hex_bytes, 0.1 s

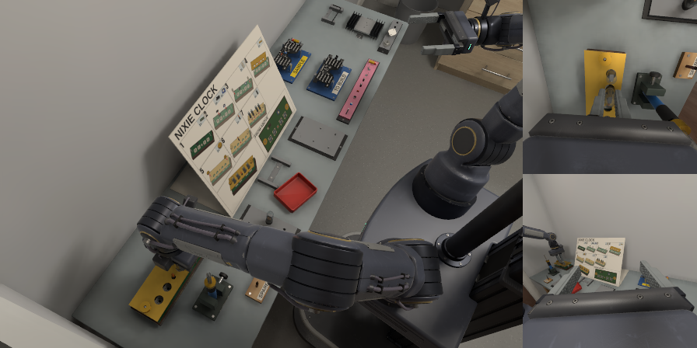R 432 648 813, -100 7 -6, -6 5 100, 110. L -140 876 291, 0 100 0, 88 0 -47, 17. Camera 1759, 5 86 52, 100 -5 0

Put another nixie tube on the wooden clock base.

8008008008008008000008007FF81F800800800FFF
